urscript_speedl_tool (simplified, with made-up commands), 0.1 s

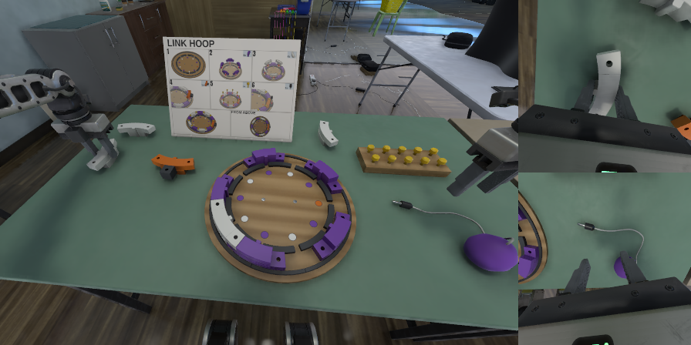R 400 286 229, 1 100 0, 99 -1 12, 54. L -465 392 443, -1 100 1, 100 1 7, 35. Base. Head 2 47. Camera 419, 0 73 68, 100 0 0

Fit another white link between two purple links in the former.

right: speedl(in_tool([0.000, 0.000, 0.000, 0.00, 0.00, 0.00]), a=5)
right: rq_move(130)
left: speedl(in_tool([0.005, 0.002, -0.008, 0.00, 0.00, 0.00]), a=5)
left: rq_move(197)
set_base([0.000, 0.000, 0.00])
set_head([0.00, 0.00])
